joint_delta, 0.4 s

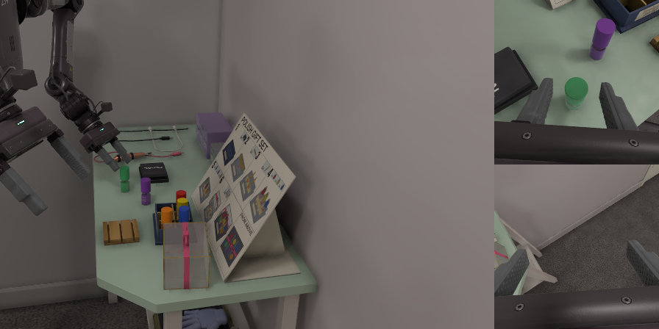R joints 42 125 -47 144 -38 -14 -48, 407 -400 368, 67 -13 -73, -19 -98 0, 110. L joints 8 87 -91 125 39 -16 -127, 298 281 91, 68 -23 -69, -33 -94 0, 52. Torso joints 845. Base. Camera 701 -1079 741, -2 91 -42, 100 5 6

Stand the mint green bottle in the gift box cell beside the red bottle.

R500501499500501500500500 L507465511466478490511500
